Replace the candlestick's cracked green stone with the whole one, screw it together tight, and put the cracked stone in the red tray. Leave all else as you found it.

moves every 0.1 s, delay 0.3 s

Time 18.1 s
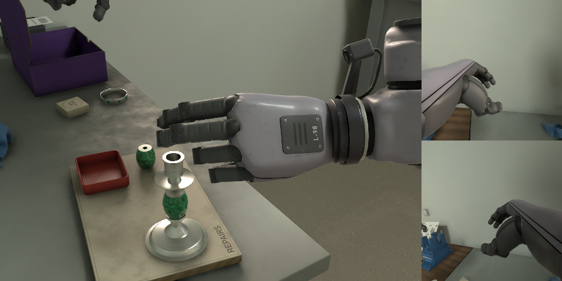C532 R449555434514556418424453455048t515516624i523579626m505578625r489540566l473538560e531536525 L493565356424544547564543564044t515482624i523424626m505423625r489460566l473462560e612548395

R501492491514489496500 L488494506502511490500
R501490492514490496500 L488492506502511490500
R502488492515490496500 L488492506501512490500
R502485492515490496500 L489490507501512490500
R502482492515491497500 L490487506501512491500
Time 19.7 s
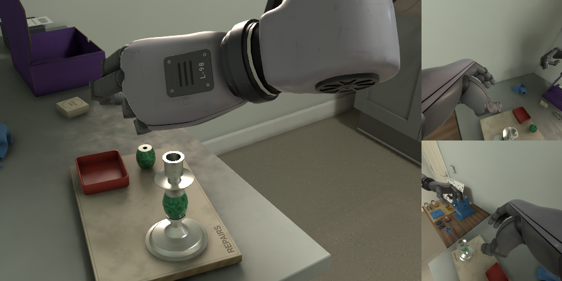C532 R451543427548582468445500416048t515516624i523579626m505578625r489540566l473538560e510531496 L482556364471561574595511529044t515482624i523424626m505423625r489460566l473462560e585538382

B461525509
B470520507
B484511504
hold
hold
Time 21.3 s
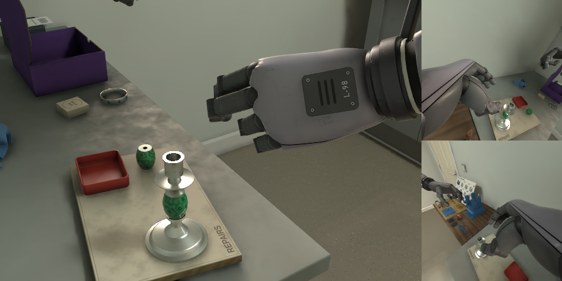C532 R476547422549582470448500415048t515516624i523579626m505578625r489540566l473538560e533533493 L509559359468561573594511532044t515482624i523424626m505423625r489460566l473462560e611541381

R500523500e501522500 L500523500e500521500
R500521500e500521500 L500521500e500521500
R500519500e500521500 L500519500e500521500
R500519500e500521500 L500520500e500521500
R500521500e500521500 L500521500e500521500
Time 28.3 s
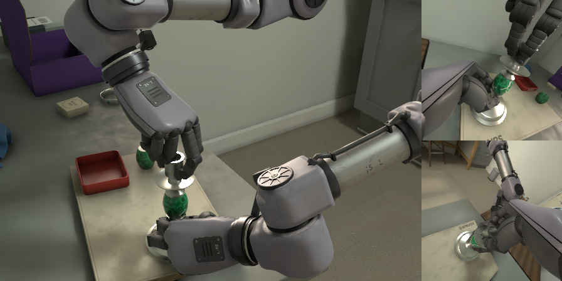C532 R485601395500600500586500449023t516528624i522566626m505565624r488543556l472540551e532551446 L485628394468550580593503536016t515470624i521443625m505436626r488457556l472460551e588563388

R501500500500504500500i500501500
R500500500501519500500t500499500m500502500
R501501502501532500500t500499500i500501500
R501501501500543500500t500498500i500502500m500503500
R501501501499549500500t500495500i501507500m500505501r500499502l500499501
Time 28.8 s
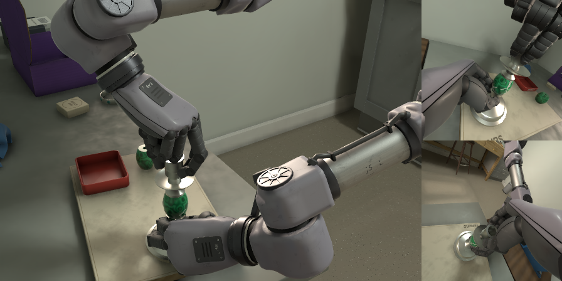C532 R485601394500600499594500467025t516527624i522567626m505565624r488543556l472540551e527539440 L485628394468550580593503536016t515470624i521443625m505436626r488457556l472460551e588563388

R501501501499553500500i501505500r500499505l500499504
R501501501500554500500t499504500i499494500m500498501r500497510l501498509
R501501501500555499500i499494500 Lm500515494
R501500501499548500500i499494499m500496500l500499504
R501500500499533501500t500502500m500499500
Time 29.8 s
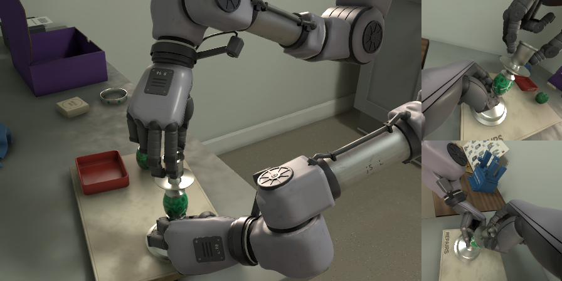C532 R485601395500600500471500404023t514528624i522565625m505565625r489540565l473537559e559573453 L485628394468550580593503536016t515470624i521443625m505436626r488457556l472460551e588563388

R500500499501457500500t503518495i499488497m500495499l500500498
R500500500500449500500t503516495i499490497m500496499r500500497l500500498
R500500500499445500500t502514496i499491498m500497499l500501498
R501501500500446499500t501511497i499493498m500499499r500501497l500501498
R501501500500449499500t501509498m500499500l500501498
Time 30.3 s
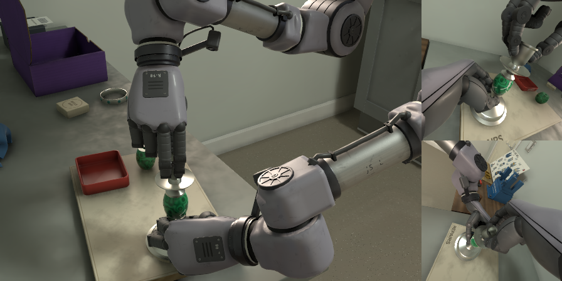C532 R485601395500600501517501401020t515529624i522565625m505563624r489540560l473537555e550570454 L485628394468550580593503536016t515470624i521443625m505436626r488457556l472460551e588563388

R501500501500453499500t501508498i499494498m500500501
R501500501500463500500t500509498i499492498m500499500r500501499l500501499
R500500501500474500500t500506499i500495499 Li499514494
R501500501500486500500t500501500i500499500m500499500
R500500501501497500500t500499500i500500499m500500499r500499501l500499501
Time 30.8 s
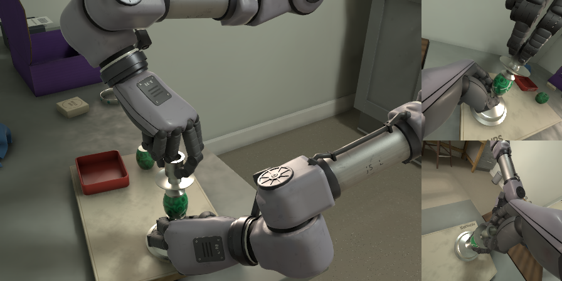C532 R485601395500600500589500454022t515528624i522566625m505564625r488541557l473539552e531549445 L485628394468550580593503536016t515470624i521443625m505436626r488457556l472460551e588563388

R500501501501512500500i500500499
R500501501500527500500t500499500i500501500m500501500
R501501501500540500500m500501500
R501501501500548500500t500496500i500503500m500504500
R502501501500552500500t500494500i501505500m500506500r500500503l500500503
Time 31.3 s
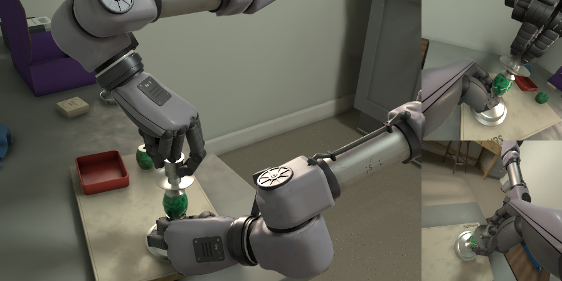C532 R485601395500600500591500458024t515527624i522568625m505565624r488541557l473538552e527541441 L485628394468550580593503536016t515470624i521443625m505436626r488457556l472460551e588563388

R502501501500555500500t500503500i500499500m500500501r500499509l500499507
R501500500499555500500t500506500i500499500m500497501
R501500500499553500500i500499500 Lt504474490m500514495
R501500500499539500500t500502500i500498500m500500499
R502500500499524500500t502510497i500494499m500497498r500501498l500500499
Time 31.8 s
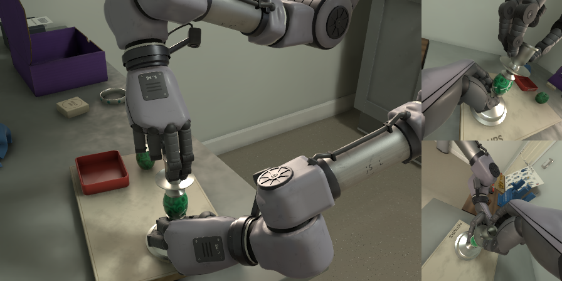C532 R485601395500600501522501402029t515525624i523570626m505569625r489540564l473538557e543566453 L485628394468550580593503536016t515470624i521443625m505436626r488457556l472460551e588563388

R501500500500513501500t503521493i499489497m500492497r500500497l500500497
R501500499500507500500t504527490i499488496m500489496r500500497
R501500498500503500500t504525491i499488496m500492497r500500497l500500498
Ri499487496m500492497r500500497l500500498
Ri499488497r500500497l500500498
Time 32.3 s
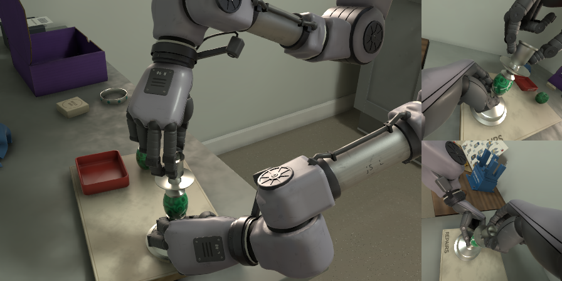C532 R485601395500600500470500405020t514530624i522566625m505564623r489540564l473537557e559574453 L485628393468550580593503536016t515470624i521443625m505436626r488457556l472460551e588563388

Rt504522492i499489497m500493498r500500497l500500498
R501500499500498500500t504519494i499491498m500495499r500501497l500501498
R501500499500489500500t504517495i499492498m500496499r500501497l500501498
R501500499500478500500t503516495l500501498
R501500499500464499500t503514496i499493498m500497499r500501499
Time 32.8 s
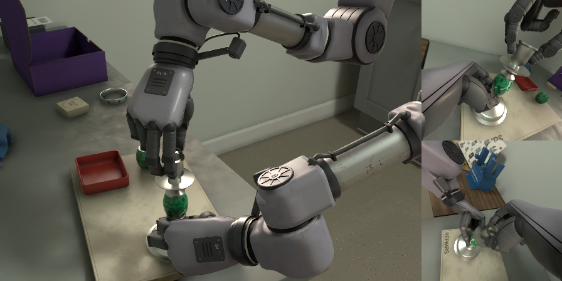C532 R485601395500600500469500405020t513530624i522566625m505563624r489540559l473538554e560574452 L485628393468550580593503536016t515470624i521443625m505436626r488457556l472460551e588563388

R501500499500451499500t502513496m500498499r500501499l500501499
R501500499500446499500t502512497i500494499r500501499
R501500500499446499500r500501499l500501499
R501500500499447499500t502514496m500497499
R501500500500450500500
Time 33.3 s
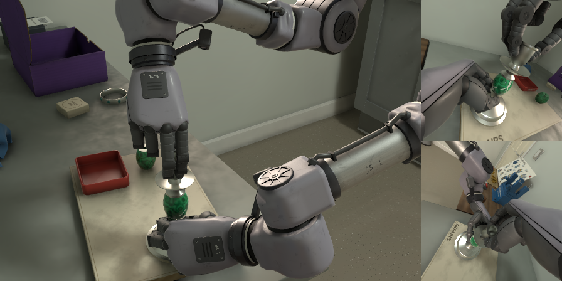C532 R485601395500600501519501402021t514529624i522566625m505563624r488542556l473539552e547569454 L485628393468550580593503536016t515470624i521443625m505436626r488457556l472460551e588563388

R501500501500460500500
R501500501500470500500t501511497m500497499
R501500501501482500500t500504499i500497499m500499499
R501500501501492500500t500499500i500501500m500500499
R501501501501507500500m500501500
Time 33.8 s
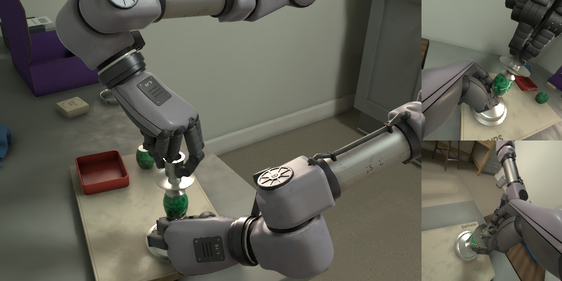C532 R485601395500600499589500455021t515530624i522567626m505564624r488543556l472540551e529545443 L485628393468550580593503536016t515470624i521443625m505436626r488457556l472460551e588563388

R500501501500522500500i500501500
R501502502500535500500t500499500i500501500m500501500
R501501501500546500500t500498500i500502500m500502500
R501501501500551500500t501493500i500505500m500506500r500499502l500499502
R501501501500553500500t501497500i500501500m500503501r500498508l501498507
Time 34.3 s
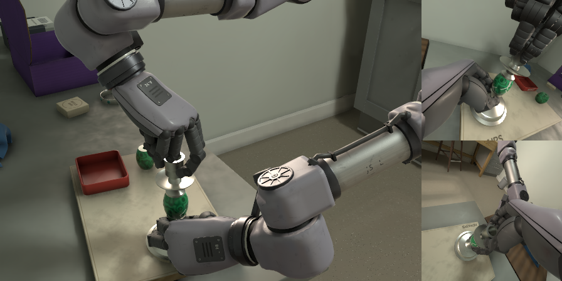C532 R485601395500600500587500452024t514528624i522569626m505565624r488543556l472540551e529544442 L485628393468550580593503536016t515470624i521443625m505436626r488457556l472460551e588563388

R501501500499554500500t501504500i499494500m500498501r500498510l501498508
R502501500499556500500t500505500i499494500m500497501
R501501501499545500500t500505500i500495499m500496500
R501500500499531500500t500502500m500500499
R500500500500518501500t502511497i500495498m500497498r500500498l500500499
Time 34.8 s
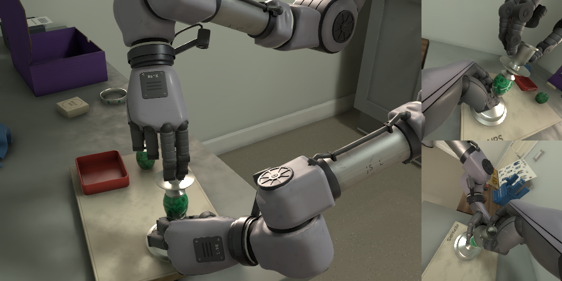C532 R485601395500600501521500402030t515525624i523570626m505569625r489540563l473538557e546568454 L485628393468550580593503536016t515470624i521443625m505436626r488457556l472460551e588563388

R501500500500509501500t502518495i499492498m500494498r500500497l500500497
R500500500500497500500t503520494i499491498m500493498r500500497 Lt503474490i499515493m500512496
R500500500500484500500t503520494i499489497m500493498r500500497l500500498
R500500500500469500500t503520494i499489497r500500497l500500498
R500500499500456500500r500500497l500500498
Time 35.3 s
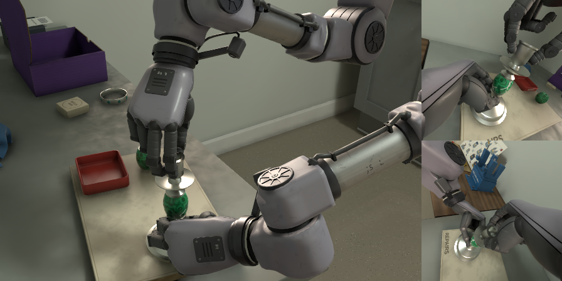C532 R485601395500600500470500405021t514528624i522566625m505564623r489540564l473537558e559574453 L485628393468550580593503536016t515470624i521443625m505436626r488457556l472460551e588563388

R500500500500448500500t502519494m500495498r500501497l500500498
R500500500500446500500t502518495i499491498m500496499r500501497l500501498
R500500500500447499500t502516495r500501497l500501498
R500500500500448499500t501515496i499491498m500497499r500501498l500501498
R501500501500454499500t500512497i499493498m500497499
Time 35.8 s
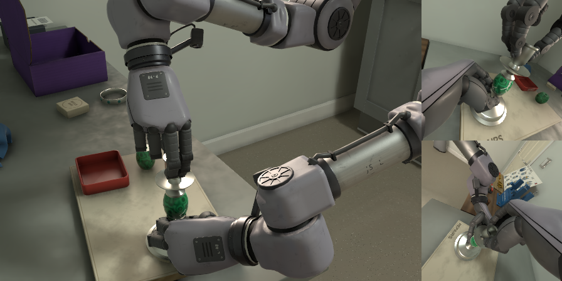C532 R485601395499600500540500408020t515529624i522565625m505563624r488541559l473538554e544567453 L485628393468550580593503536016t515470624i521443625m505436626r488457556l472460551e588563388

R501501501500465500500t500511497m500498499r500501499l500501499
R501501501500476500500t500506498i500496499m500498499
R501500501501487500500t501501500i500499500m500499500r500499500l500500501
R500500500501501500500t501500500i500501500m500500501r500499501l500499501
R500501500500516500500t501500500m500501500
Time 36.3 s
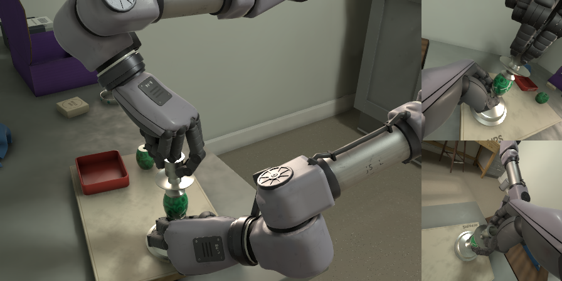C532 R485601395500600500594500465021t515529624i522566625m505564624r488543556l472539551e528543442 L485628393468550580593503536016t515470624i521443625m505436626r488457556l472460551e588563388

R501501501500530500500t500499500i500501500
R501501501500541500500m500501499
R501501501500549500500t500495500i500504500m500504500
R501501501500554500500t500494500i500505500m500507501r500499504l500499503
R502501501499555500500t500503500i500498500m500499501r500498509l500499507
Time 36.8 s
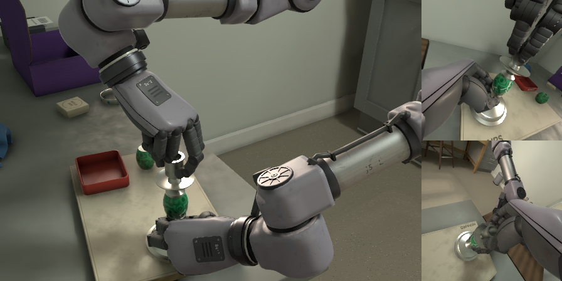C532 R485601395500600500583500444025t515527624i522568626m505565624r488542557l473538552e530548444 L485628394468550580593503536016t515470624i521442625m505436626r488457556l472460551e588563388

R502500500499554500500t500505499i500496499m500499500
R501500500500549500500t500501500i500498500m500500501r500500505
R501500500499536500500t500501500i500497500m500499500
R501500500499522500500t500502500i500499500m500499500
R501500500500512501500t501511498i500495499m500495498r500500498l500500499
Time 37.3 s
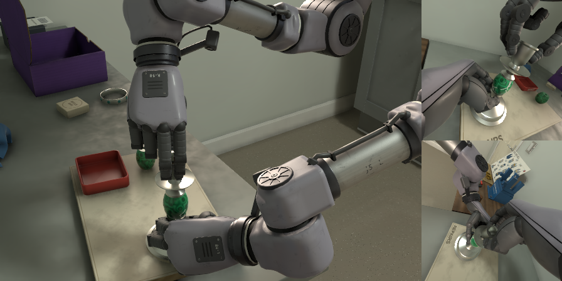C532 R485601395500600500499500400026t515526624i522568625m505568625r489540565l473537559e549570454 L485628394468550580593503536016t515470624i521442625m505436626r488457556l472460551e588563388

R500500500501506501500t502518495i499493498m500492497r500500497l500500497
Rt502520494i499491497m500492497r500500497
R500500499500500500500t502520494i499489497m500493498r500500497l500500498
Rr500500497l500500498
Rr500500497l500500498
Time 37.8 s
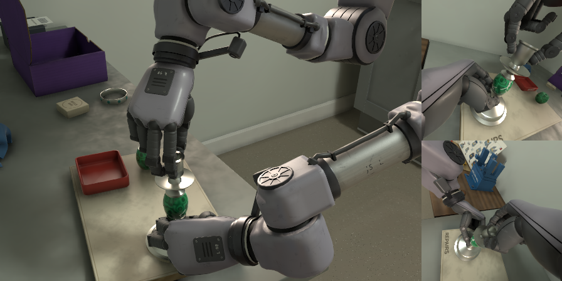C532 R485601395500600500468500405021t515529624i522566625m505564624r489540564l473538557e560574452 L485628393468550580593503536016t515470624i521442625m505436626r488457556l472460551e588563388

R500500500500497500500t502519494i499491497r500500497l500500498
R500500500500487500500t502517495i499492498m500495499r500501497l500501498
R500500499500475500500t502516495m500496499l500501498
R500500499500461500500t502515496i499493498r500501498l500501498
R500501500500449500500t502514496r500501498
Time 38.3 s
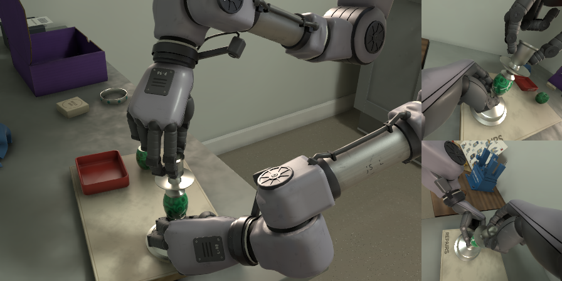C532 R485601395500600500472500404020t515529624i522565625m505563624r489540559l473538554e559573452 L485628393468550580593503536016t515470624i521442625m505436626r488457556l472460551e588563388

R500500500500445499500m500497498r500501499l500501499
R501500500500445499500t501513497m500497499r500501499l500501499
R501500500499448499500t500514496l500501499 Li499516493m500511497
R501500501500451499500t500515496m500496499
R501500501500461499500
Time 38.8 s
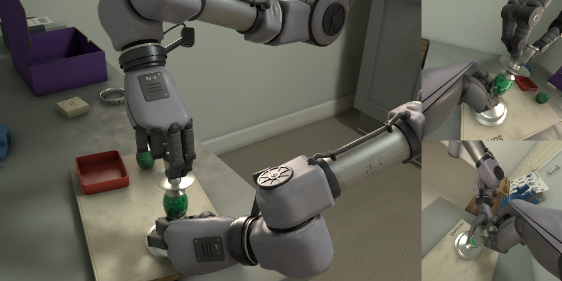C532 R485601395499600501551501414021t516529624i522566625m505563624r488542556l472539552e542565452 L485628393468550580593503536016t515470624i521442625m505436626r488457556l472460551e588563388

R501500500500471499500t501511498i500494499m500497499
R501500501500483500500t501503499i500498499m500499499
Rt501500500i500501500m500500499
R501501501501510500500t500499500m500501500
R500501501500524500500t500499500i500501500
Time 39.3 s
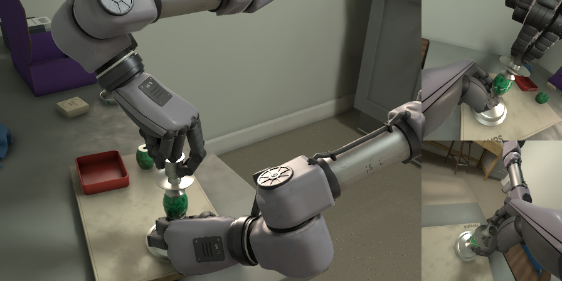C532 R485601395500600500595500468021t515529624i522567625m505564624r488543555l472540551e527540441 L485628393468550580593503536016t515470624i521442625m505436626r488457556l472460551e588563388

R501501501500538500500m500501500
R501500501500547500500t500497500i500503500m500503500
R501501501500552500500t500494500i501505500m500506500r500499503l500499503
R501501501499555500500t500501500i500499500m500501501r500497511l501498509
R501500500499554500500t500505500i500496500m500497501
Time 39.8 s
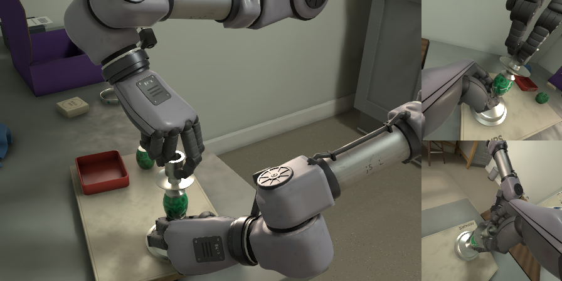C532 R485601395500600501576501435025t515527624i522568625m505566624r488543555l472540551e532551446 L485628393468550580593503536016t515470624i521442625m505436626r488457556l472460551e588563388

R501500500499553500500
R501500500499542500500i500496500m500497500
R501500500499527500500t501506499i500498500m500498499r500500499l500500499
R501500500500515500500t502514496i500495499m500495498r500500497l500500497
R501500499500507500500t503520494i499492498m500493497
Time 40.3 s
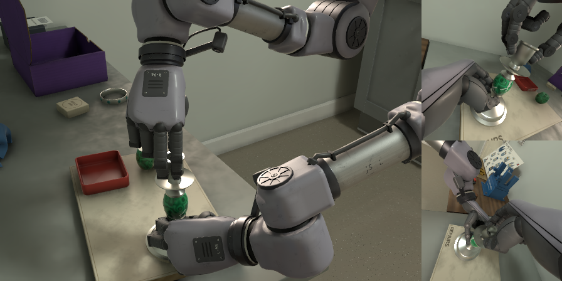C532 R485601395500600500489500401025t515527625i522567625m505566625r489540566l473538560e552571454 L485628393468550580593503536016t515470624i521442625m505436626r488457556l472460551e588563388

R501500499500495500500t503518495r500500497l500500498
R501500499500482500500i499491497m500494498r500500497l500500498
R501500499500466500500t503516496i499492498r500500497l500500498
R501500499500453500500t502511497i500495498m500498499r500500497l500500498
R501500500500448500500t502510498i500496499m500498500r500501497l500500498
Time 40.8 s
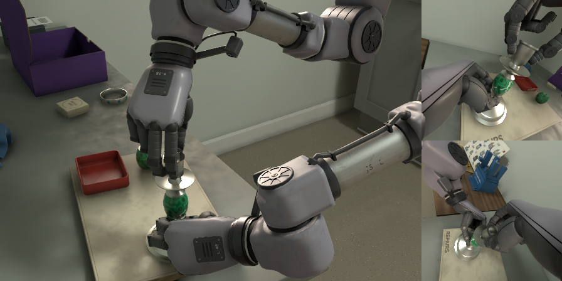C532 R485601395500600500477500403020t514529624i522566625m505563624r489540563l473538557e558573453 L485628393468550580593503536016t515470624i521443625m505436626r488457556l472460551e588563388

R501500500500447499500r500501497l500501498 Lt504473489m500510497
R501500500500447499500t501511497i500494499l500501498
R501500500500449499500
R501500501500457499500t501508498i500495499m500498499r500501499l500501498
R501500501500468500500t501506498i500496499
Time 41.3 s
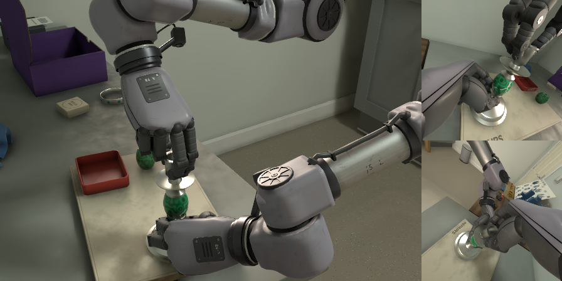C532 R485601395500600501561501421021t515529624i522567625m505563625r488541558l473538553e539562451 L485628393468550580593503536016t515470624i521443625m505436626r488457556l472460551e588563388

R501500501500480500500t500503499i500498499m500499499l500501500
R501500501500490500500t500501500i500499500m500499500r500499501l500499501
R500500501500503500500t501500500i500501500m500501500
R501501501501518500500t500499500
R501501502501533500500i500501500m500501500
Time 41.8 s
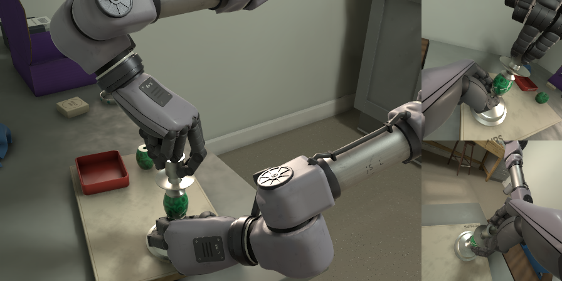C532 R485601395500600500595500468022t514529624i522567625m505563625r488542556l472540551e527538440 L485628393468550580593503536016t515470623i521443625m505436626r488457556l472460551e588563388

R501501501500544500500t500499500i500502500m500501500
R501501501500550500500t500495500i500505500m500506500r500500501l500500501
R501501501500554500500t500494500i501505500m500508500r500499504l500499504
R501501500499555500500t501503500i500495500m500498500r500499508l500499507
R501501500499554500500i500495500m500496500r500500507
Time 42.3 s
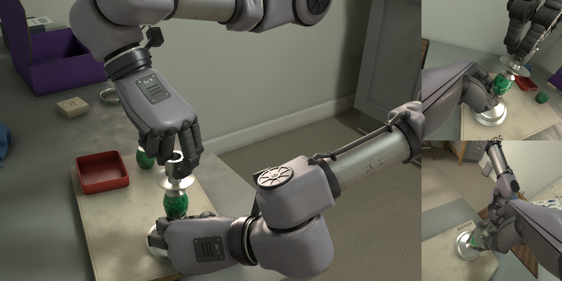C532 R485601395500600501568501427026t514527624i523570625m505566625r488541558l473539552e533554447 L485628393468550580593503536016t515470623i521443625m505436626r488457556l472460551e588563388

R501501500499548500500i499495500
R501501500499534501500
R500500500500519501500t501510497i500495498m500496498r500500499l500500499
R501500500500510500500t502518494i499492497m500493497r500500497l500500497
R500500499500505500500t502521493i499491497m500492497
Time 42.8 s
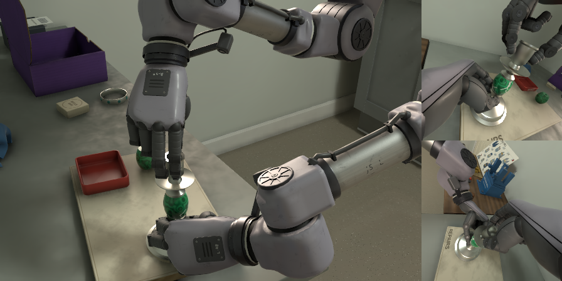C532 R485601395501600500488500401025t515527625i522568625m505567625r489540566l473538559e554572454 L485628394468550580593503536016t515470623i521442625m505436626r488457556l472460551e588563388

Rt503520494i499490498r500500497l500500498
Rr500500497l500500498
Rl500500498
Rt504518494r500500497l500500498
R501500499500495500500t504516495i499492497m500497499l500501498
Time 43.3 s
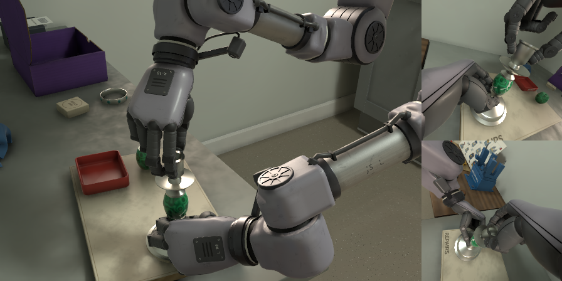C532 R485601395501600500469500405020t514530624i522566625m505563623r489540562l473538556e560574453 L485628393468550580593503536016t515470623i521443625m505436626r488457556l472460551e588563388

R501500499500485500500t504514496i499493498r500501497l500501498
R500500499500472500500t503514496m500498499l500501498
R500500499500458500500r500501498
R501500500500449500500r500501499l500501499
R501500500500446499500
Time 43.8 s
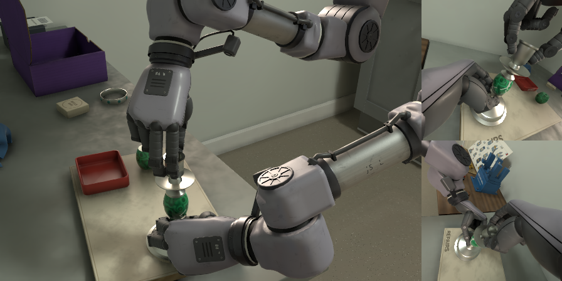C532 R485601395500600500483500401020t515529624i522566625m505563624r488541558l473539553e557573453 L485628393468550580593503536016t515470623i521443625m505436626r488457556l472460551e588563388

R501500500500447499500
R501500500500448499500
R501500501500455500500t502515496i499491498m500496499r500501499l500501499
R501500501500464500500t502516495i499490497m500495499
R501500501500474500500t501511497i499493498m500497499
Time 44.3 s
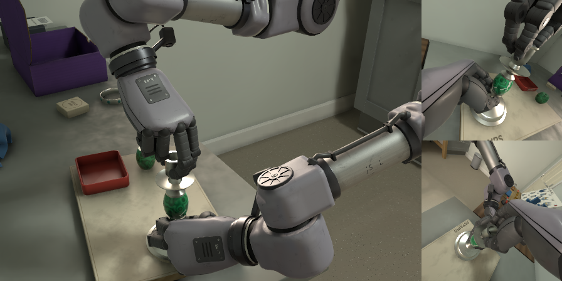C532 R485601395500600500570500429021t515529624i522566625m505564624r488542556l472540551e536559450 L485628393468550580593503536016t515470623i521443625m505436626r488457556l472460551e588563388

R501500501500486500500t500502500i500498500m500499500r500499501l500499501
R501500501501498500500t500499500i500501500m500501500
R500501501501513500500
R500501501500527500500t501499499i500501499m500501499
R501501502500539500500t501499500i500501500m500501500
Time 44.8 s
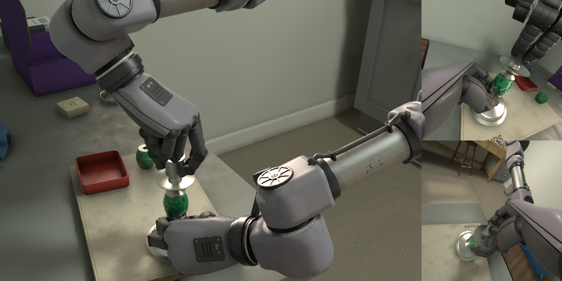C532 R485601395500600500596500471022t515529624i522567626m505564624r488542556l472540551e527537440 L485628394468550580593503536016t515470623i521442625m505436626r488457556l472460551e588563388

R501501501500548500500t501496500i500504500m500504500
R501502501500553500500t500494500i501505500m500506500r500499503l500499503
R501501501499555500500t500501500i500498500m500500501r500498510l501498508
R501501500499555500500t500504500
R501501500499553500500
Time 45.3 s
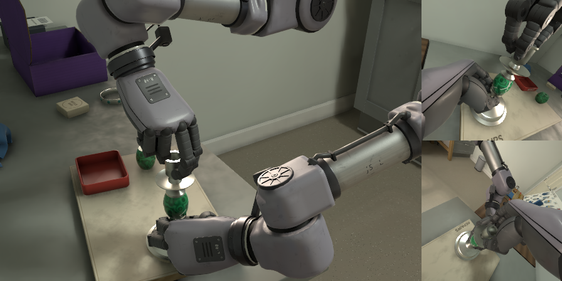C532 R485601395500600501567501426027t515526624i523570625m505567624r488542557l472539552e535557449 L485628394468550580593503536016t515470623i521443625m505436626r488457556l472460551e588563388

R501500500499540500500t500503500i500495500m500497500
R501500500500525500500t500504499i500498499m500499499r500500499
R500500500500513501500t501511497i500496498m500496498r500500497l500500498
Rt502519495i499493498m500493497
R501500500500492500500t503519494i499492498r500500497l500500497
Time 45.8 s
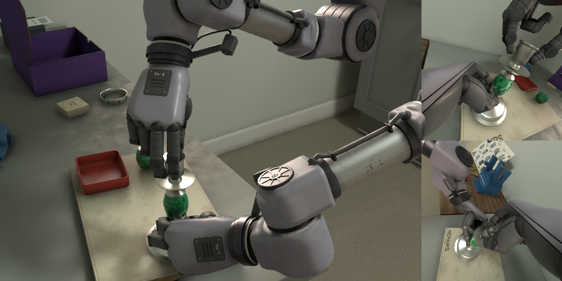C532 R485601395501600500482500402025t515527624i522567625m505566625r489540566l473537560e556573454 L485628394468550580593503536016t515470623i521442625m505436626r488457556l472460551e588563388

R500500499500479500500t503519494i499490498m500493498r500500497
R500500499500463500500m500493498r500500497l500500498
R501500499500452500500t503517495m500494498r500500497l500500498
R501500500500448499500t503519494m500494498r500501497l500500498
R501500500500447499500t503518494r500501497l500501498
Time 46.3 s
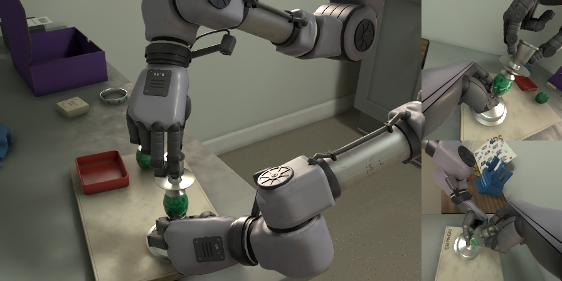C532 R485601395500600500492500400020t515529624i522566625m505563624r489540561l473537556e556573454 L485628393468550580593503536016t515470623i521443625m505436626r488457556l472460551e588563388

R501500500500447499500t502517495i499491498m500495498l500501498
R501500501500451500500t502515496i499492498r500501498l500501498
R501500501500459500500t502514496m500496499l500501498
R501500501500470500500t502511497i499493498r500501499
R501500502500482500500t501505499i500497499m500498499l500500501
